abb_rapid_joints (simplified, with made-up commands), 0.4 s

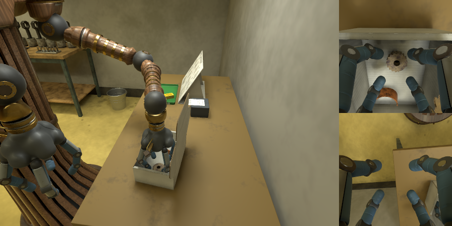R joints 80 75 -85 142 84 -105 16, 438 -335 227, 0 0 -100, 71 70 0, 80, tips 0 -50 179, 49 0 178, 0 50 179, -49 0 179. L joints 17 68 -89 88 68 -86 113, 671 -75 56, 2 -6 -100, -74 -67 2, 71, tips 0 46 179, 46 0 179, 0 -45 179, -48 -1 179. Torso joints 344. Base. Camera 831 -591 659, -18 82 -55, 98 21 -1
T_ROB_R: MoveAbsJ [79.9,75.1,-84.7,141.6,84.1,-104.7,15.7], v10, fine, tool0;
T_ROB_R: g_MoveTo 79.9;
T_ROB_R: Set_thumb [0.0,-49.9,178.7];
T_ROB_R: Set_index [49.4,-0.2,178.5];
T_ROB_R: Set_middle [0.3,49.6,178.5];
T_ROB_R: Set_ring [-49.2,-0.5,178.9];
T_ROB_L: MoveAbsJ [16.7,68.2,-89.1,87.9,68.0,-86.5,113.4], v10, fine, tool0;
T_ROB_L: g_MoveTo 71.3;
T_ROB_L: Set_thumb [0.0,45.5,178.6];
T_ROB_L: Set_index [45.5,0.3,178.8];
T_ROB_L: Set_middle [-0.1,-45.3,178.6];
T_ROB_L: Set_ring [-47.8,-0.6,179.2];
Set_torso [343.9];
Set_base [0.0,0.0,0.0];

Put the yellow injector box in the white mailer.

T_ROB_R: MoveAbsJ [79.7,75.1,-84.7,141.6,84.2,-104.7,15.8], v10, fine, tool0;
T_ROB_R: g_MoveTo 79.4;
T_ROB_R: Set_thumb [0.0,-50.1,178.6];
T_ROB_R: Set_index [49.5,-0.2,178.4];
T_ROB_R: Set_middle [0.2,49.2,178.6];
T_ROB_R: Set_ring [-49.2,-0.4,178.8];
T_ROB_L: MoveAbsJ [21.1,72.3,-85.8,94.6,72.7,-92.1,116.3], v300, fine, tool0;
T_ROB_L: g_MoveTo 71.7;
T_ROB_L: Set_thumb [0.0,45.1,178.7];
T_ROB_L: Set_index [45.6,0.3,178.7];
T_ROB_L: Set_middle [-0.1,-45.0,178.8];
T_ROB_L: Set_ring [-45.9,0.4,179.2];
Set_base [0.1,0.1,0.0];
